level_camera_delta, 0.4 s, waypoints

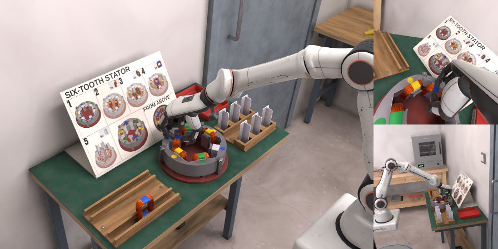R 5 898 1076, -7 100 1, -96 -7 28, 8, tips 25 44 154, 26 84 157, 9 64 89, -14 61 79, -31 60 72. Base. Camera 961, 3 61 79, 100 -4 0

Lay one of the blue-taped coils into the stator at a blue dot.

R503499500496500487503t501498500i500503500m500500500r500500500l501499500 B500500500
